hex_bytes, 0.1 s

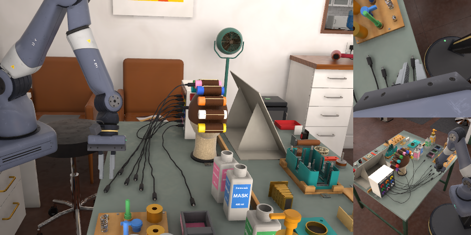R -196 493 884, 2 92 -39, -100 0 -7, 19. Base. Camera 545, 1 32 95, 100 -4 0

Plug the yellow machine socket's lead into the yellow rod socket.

800800800800800800D42800800800
